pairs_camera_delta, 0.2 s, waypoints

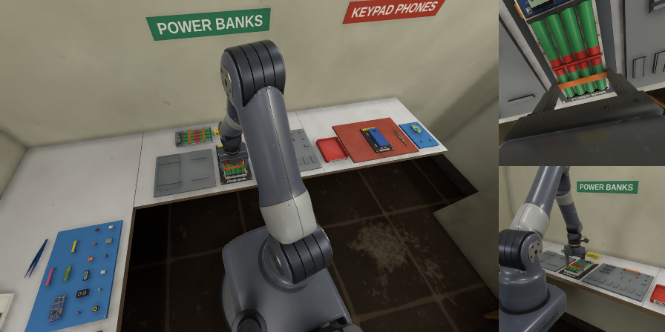R -66 2 852, 0 57 82, 98 -16 11, 91. Base. Camera 1525, 0 -56 -83

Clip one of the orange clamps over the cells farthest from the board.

position x=+0 y=-2 z=-1 grip=+15 | base forward=+0 left=+0 turn_left=+0.0
